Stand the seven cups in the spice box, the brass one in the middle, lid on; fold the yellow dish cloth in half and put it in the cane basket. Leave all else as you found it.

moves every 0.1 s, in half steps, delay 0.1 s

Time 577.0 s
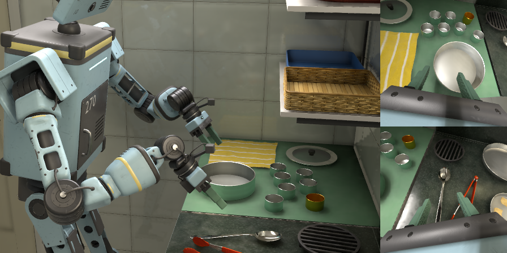C520 R526676569564576497522478405057e426655530 L527674671561577479467501406060e459662743

R488512581524506519460 L504500519
R492510569520506515472
R492506549515504510500 L500500500
R494504530509502507500
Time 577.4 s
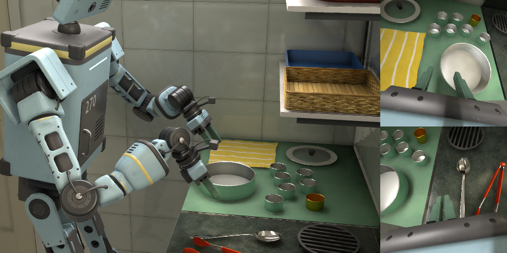C520 R523678585555583508519497402005e433659540 L527674675562576481470501405051e457661746

R499502512
hold
hold
hold
Le486520482
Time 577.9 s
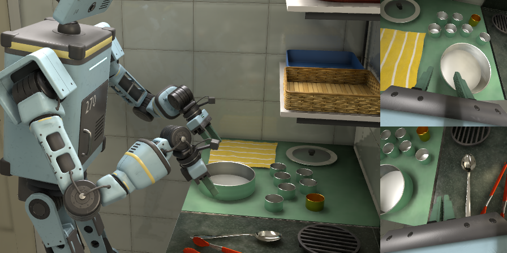C520 R523678588553584510518500402005e435660543 L527674675562576481470501405051e457661746

Le471540460
Le464546449
L500500502e464542447
Le465538443
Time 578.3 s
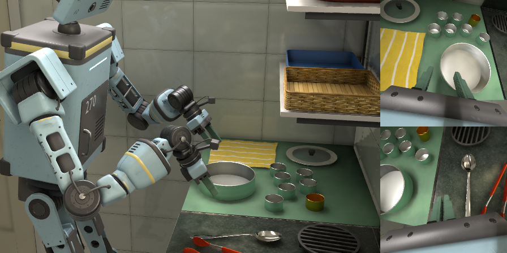C520 R523678588553584510518500402005e434660543 L527674674562576481470501405051e452668739

Le465534437
L500500500e466530433
Le466526433
L500502500e476518451
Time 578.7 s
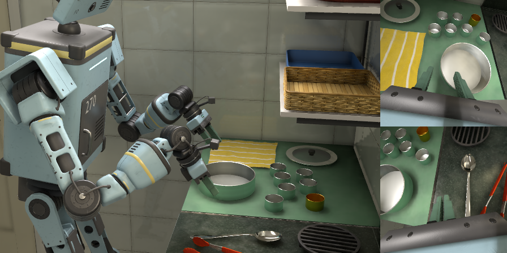C520 R523678588553584510518500402005e435660543 L527674675562576481470501405051e444676726

Le491506479
hold
hold
hold
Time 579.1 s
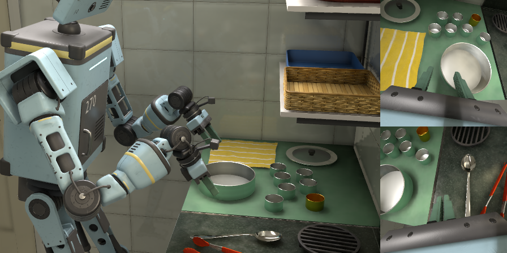C520 R523678588553584510518500402005e435660542 L527674675562576481470501405051e441678719

hold
B503502500
B511508500
B522515500
B532522500
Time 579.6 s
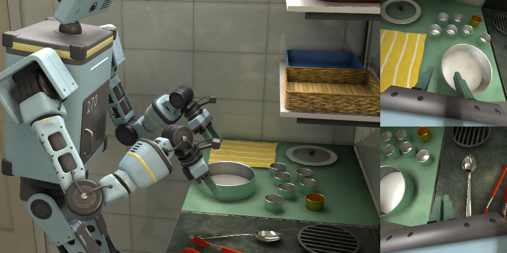C520 R524678588553584510518500402005e437660544 L529674675562576481470501405051e443678721

B539527500
R504502502 B544530500
B547532500
B547533500
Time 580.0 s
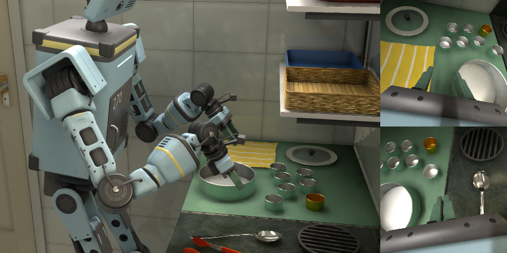C520 R543678598553584510518500402005e454660552 L547674685562576481470501405051e461678729

B545531500
B541528500
B534524500
B526518500
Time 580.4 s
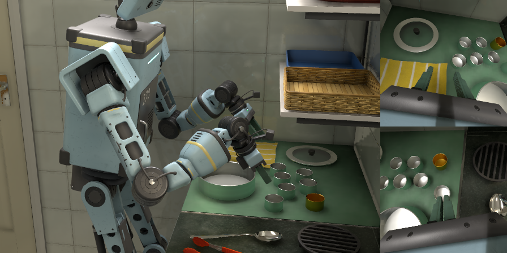C520 R567679610553584509518500402005e476660563 L571675697562576481470501405051e483678740

B516511501
B506504501
hold
hold
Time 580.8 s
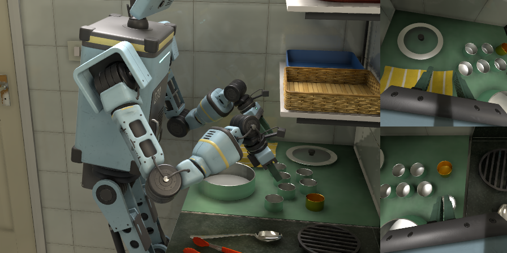C520 R573679613553585510518500402005e485660568 L578675700562576481470501405051e491678745

hold
hold
hold
hold
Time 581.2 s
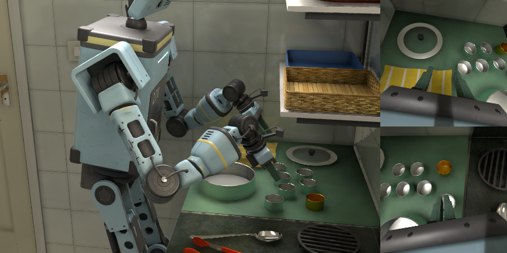C520 R573678613553584510518500402005e484660568 L577674700562576481470501405051e491678745

hold
R500506500500500504500 L503500512500496500500
R500514500499500508500 L504500531500492500500
R500526500497500512500 L508498551500484500500
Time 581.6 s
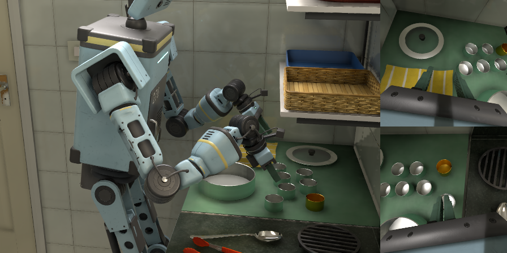C520 R573679613552585510518500402005e485660568 L577674701562576482471501404051e491678745

R500538500496502518500 L510498566500480500500
R500542500497502522500 L509498558500484500500
R498542500497500522500 L505498539500488500500
R498530500496500516500 L504500519
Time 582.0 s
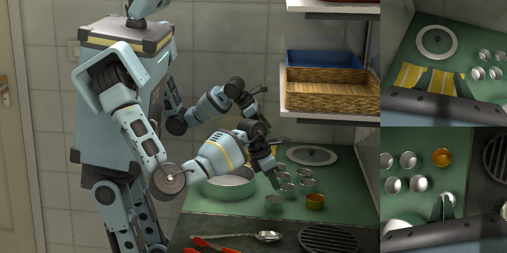C520 R572688613539592507517500402005e488660571 L579674714564576490484501401051e489678749

R500518500497500510500 L502500504
hold
R500502500
hold
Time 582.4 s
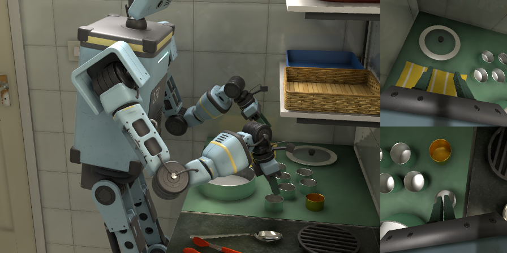C520 R572691613533594506518500402005e490660573 L579674715564576491486501401051e489678749

hold
L500500500
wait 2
R498508500
R498516500
R498526498
R498534498
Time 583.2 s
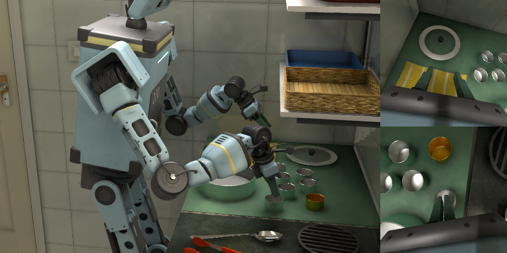C520 R572693613533594506518500402005e489660573 L579674715564576491485501401051e489678749

R498530500
R500518500500500500533
R500510500
R500506500
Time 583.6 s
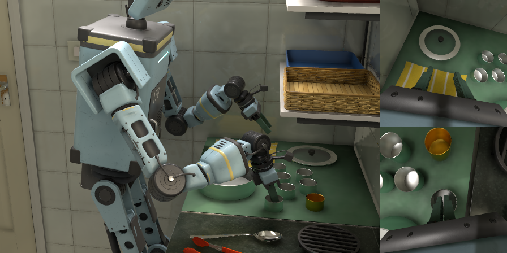C520 R572699613533594505518500402012e488662573 L579674715564576491486501401051e489678749

R500504500
hold
hold
R498500500
R498490500
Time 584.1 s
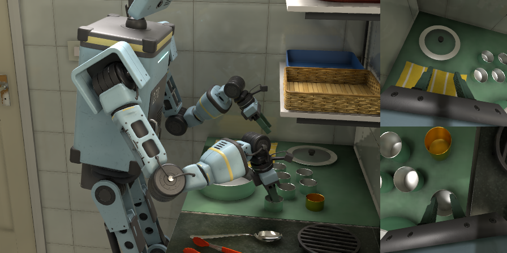C520 R572699613533594505518499402030e487662573 L579674715564576491486501401051e489678749

R496476502500498500500
R487454508500496500500
R472442519502492500500
R450442530500490500500
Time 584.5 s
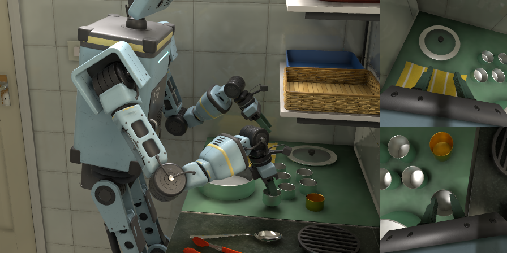C520 R570692614533594506520500402030e488661572 L580674715564576491485501401051e489678749

R430454542500488500500
R422468549500488500500
R417480552500488500500
R415492552500488502500
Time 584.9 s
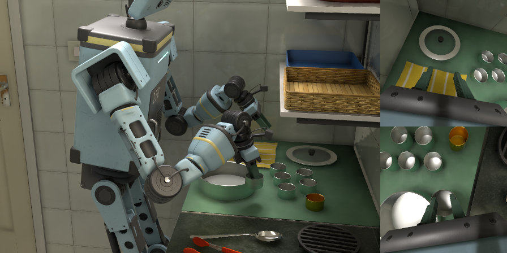C520 R555683623533594510528500404030e485662571 L579674715564576491485501401051e489678749

R415500552500488502500
R415504554502488500500
R417504552502488500500
R422502549500490502500
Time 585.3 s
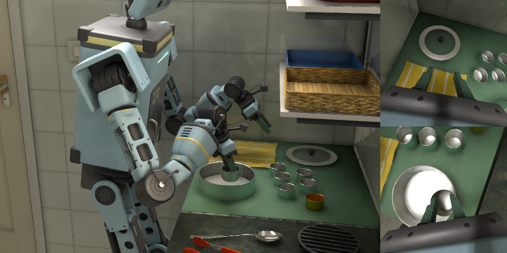C520 R536682635532594513537500407030e479666573 L580674715564576491485501401051e489678749

R432502542500490500500
R452502530
R472500519500496502500
R487500508500498502500
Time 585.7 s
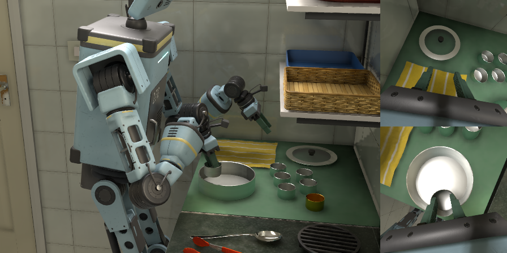C520 R523683643531594515542500409030e475670576 L579674715564576491485501401051e489678749

hold
hold
hold
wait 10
R500510500
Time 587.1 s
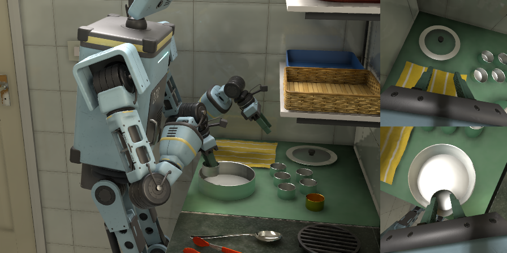C520 R522683644531594515543500410031e475670577 L579674715564576491485501401051e489678749

R500524500
R498538500
R498548500500498500500
R498548500
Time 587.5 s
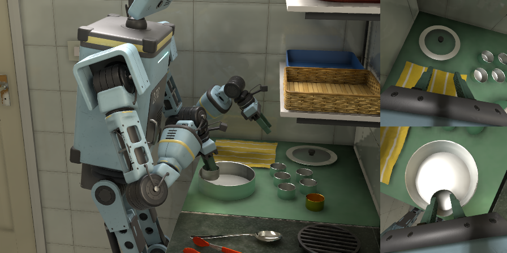C520 R522687644531594515543500410031e472671576 L580674715564576491485501401051e489678749

R498542500
R500532500
R500524500
hold
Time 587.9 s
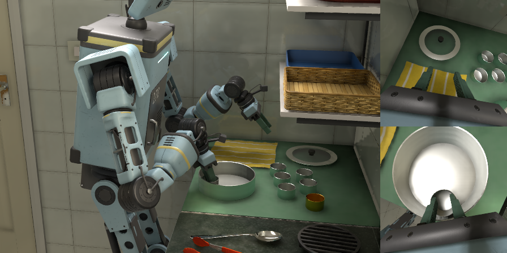C520 R522697644530594515544500410031e467671574 L579674715564576491485501401051e489678749

R500504500500500500490
R500506500500500500490
R500506502500500500490
R500506502500500500486
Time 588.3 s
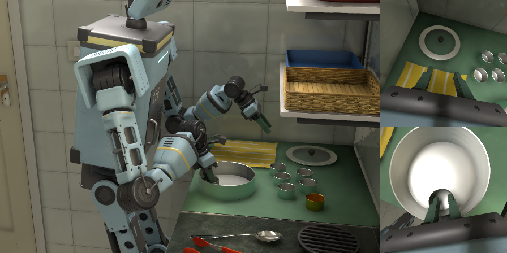C520 R522698644531594515544500410021e467671573 L579674715564576491485501401051e489678749

R500498500
R498488498
R498474498502502500500
R498452500
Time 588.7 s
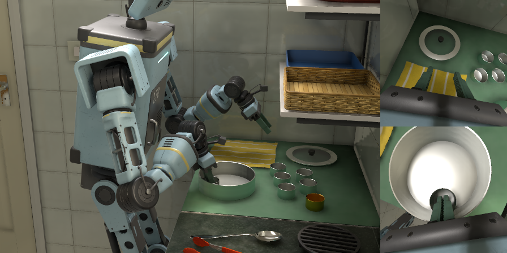C520 R521698644531594515544500410003e467671573 L579674715564576491486501401051e489678749

R504438497500502498500
R539454493500504498500
R576480489500504498500e552484506
R596494488500504498500
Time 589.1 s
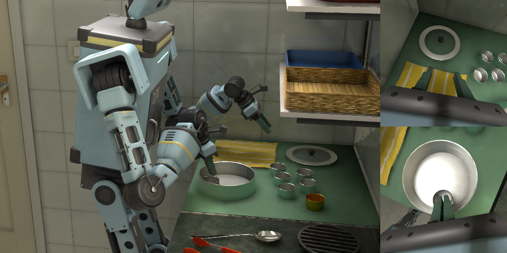C520 R525687643532594515542500409003e472670575 L579674715564576491486501401051e489678749

R600500486500504498500
R598502486
R596502486500504498500
R596504486502506496500
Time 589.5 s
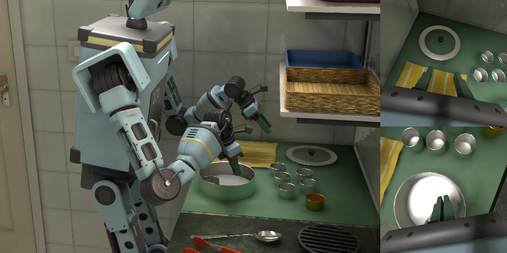C520 R543687640533593514539500408003e484666577 L580674715564576491486501401051e489678749

R598506486
R598508486500504498500
R596510488
R588512487500502498500
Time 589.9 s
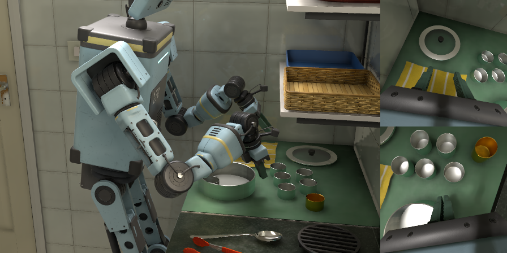C520 R568688637535593514536500407003e494662581 L579674715564576491486501401051e489678749

R574512487500502496500
R553510492
R533508496500502498500
R514504498
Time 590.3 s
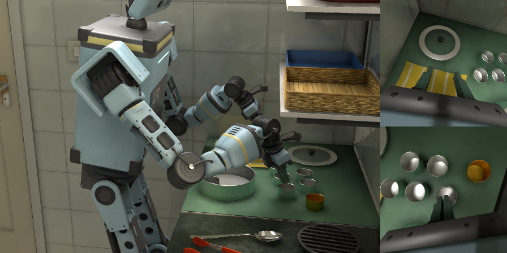C520 R584691634536592514535500406003e501658586 L580674715564576491486501401051e489678749

hold
hold
R500500500
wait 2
R500506500
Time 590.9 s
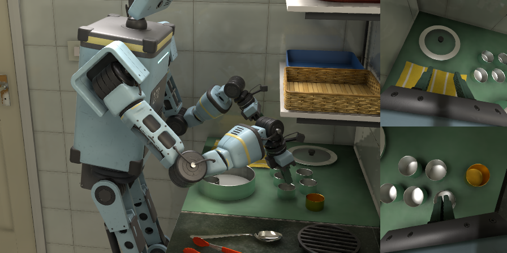C520 R586691634537592513534500406003e502657586 L579674715564576491485501401051e489678749

R498514500
R498526500
R498534500
R498528500
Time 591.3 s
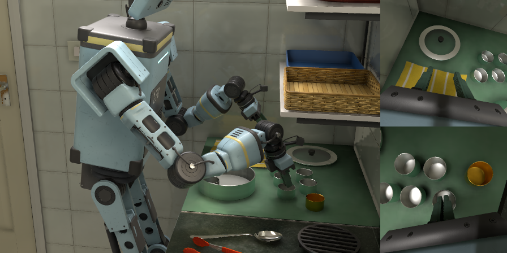C520 R586695634536592513535500406003e501658587 L579674715564576491485501401051e489678749

R500518500500500500534
R500510500
R500508500
hold
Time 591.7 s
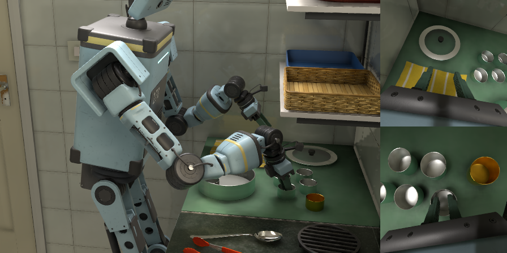C520 R585699634537592514535500406024e500659587 L580674715564576491486501401051e489678749

hold
hold
R498500500
R498490500
R494476501500498500500
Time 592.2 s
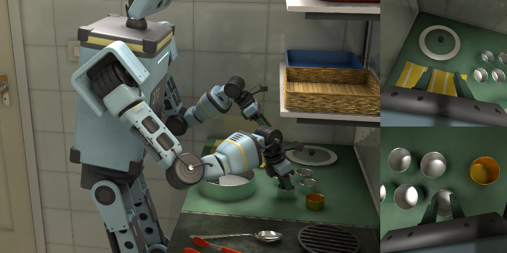C520 R585699634536592513535500406029e500660587 L579674715564576491485501401051e489678749

R481454504500492500500
R463440508500488500500
R442438511500486500500
R422446515500486502500
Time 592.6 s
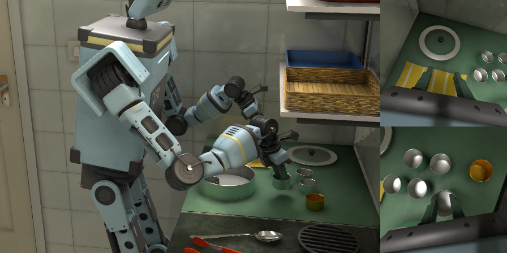C520 R580688635536592516541500409029e500659584 L580674715564576491485501401051e489678749

R409468517500486502500
R403490518500484500500e459514469
R407502519500486500500
R417504516500488500500
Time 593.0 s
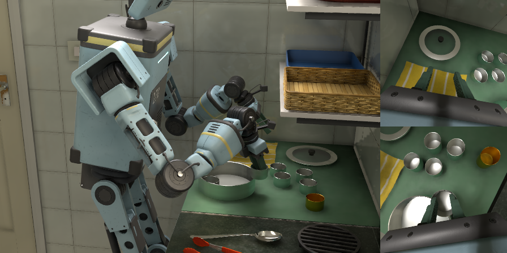C520 R560682639534592520550500414029e493661578 L580674715564576491485501401051e489678749

R440504513500490502500
R465502508
R483502504
hold
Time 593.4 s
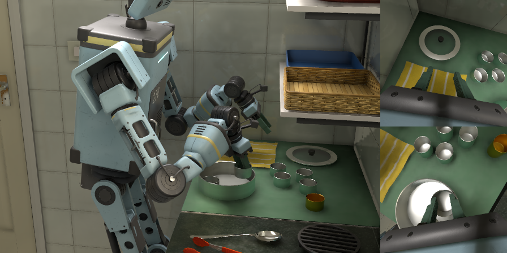C520 R549683641533592521555500416029e487663575 L579674715564576491485501401051e489678749

hold
hold
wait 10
R500510500
R500522500
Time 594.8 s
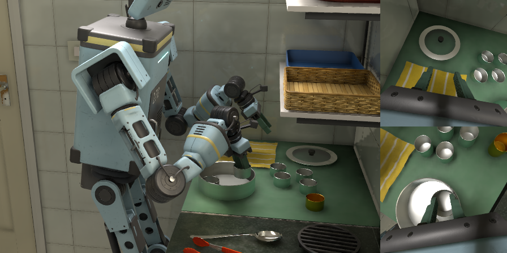C520 R549683641533592521555500416030e486664575 L580674715564576491486501401051e489678749

R500538498500498500500
R500548498
R500550498
R500542498502500500500
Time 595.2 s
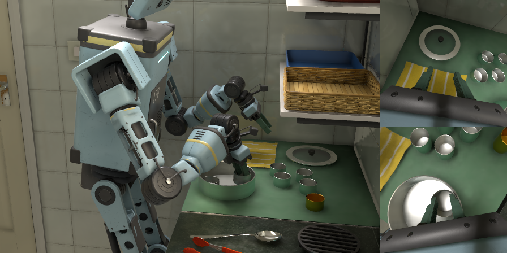C520 R549691641532592521556500417030e483665574 L579674715564576491485501401051e489678749

R502532498
R500522500
R500512500
R498506500500500500490
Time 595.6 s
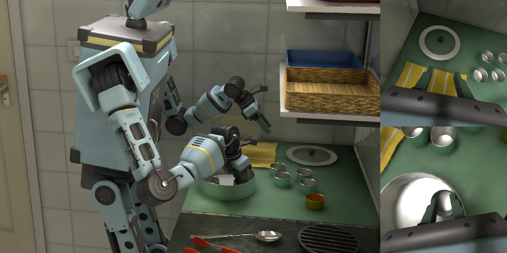C520 R549698641532592522556501417030e480667574 L579674715564576491485501401051e489678749

R500506500500500500490
R502504500500500500490
R500500500500500500487
R498498500
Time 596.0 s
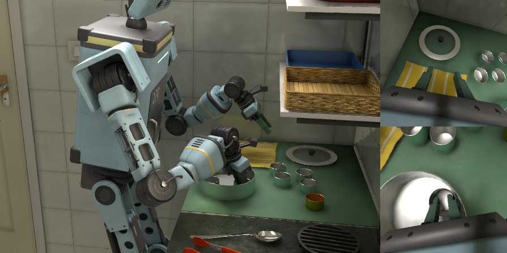C520 R549699641533592522556500417020e480667574 L580674715564576491485501401051e489678749

R498490500
R500476500
R498456498500502502500
R500442498
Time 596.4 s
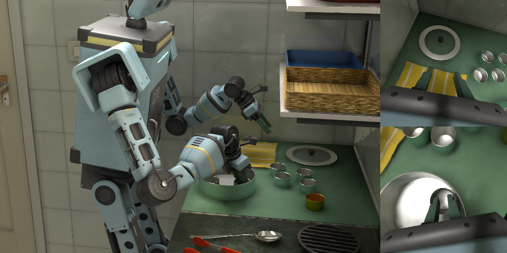C520 R549696641533592522556500417014e480666574 L579674715564576491486501401051e489678749

R529454512498502502500
R563476528
R582492536500504502500
R586500537
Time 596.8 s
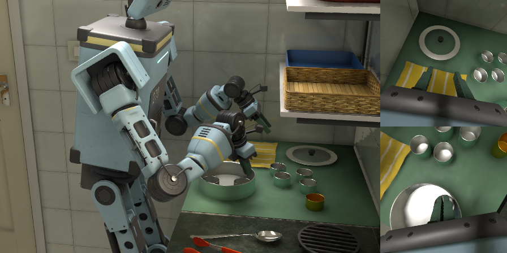C520 R555687643532593521554500416003e489663578 L579674715564576491486501401051e489678749

R586506537498504500500
R586512537
R579514534500502500500
R565516528
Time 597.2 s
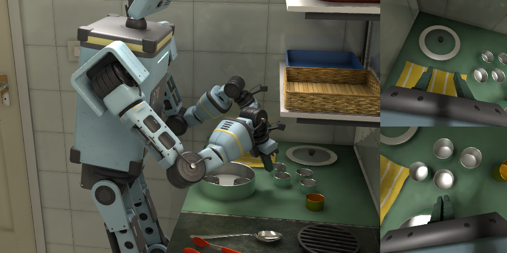C520 R574688651531593519552500415003e502659591 L579674715564576491486501401051e489678749

R546512520500502500500
R527508511
R512504503
hold
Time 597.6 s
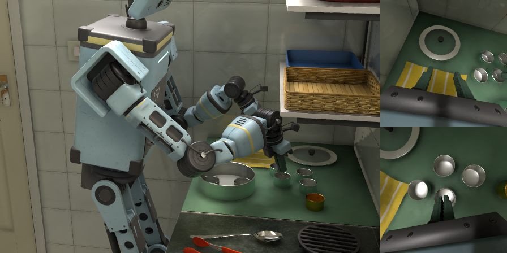C520 R584691656531593519551501414003e508655599 L580674715564576491486501401051e489678749

hold
hold
hold
R502508500
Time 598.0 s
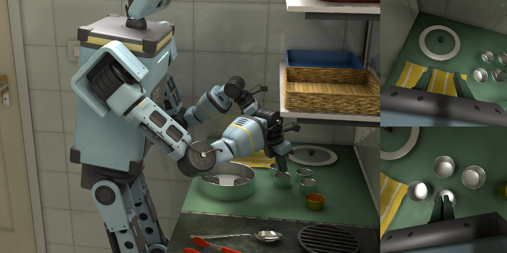C520 R585691656531593519551500414003e508655599 L580674715564576491485501401051e489678749

R502516500
R500526500
R498532500
R500530500
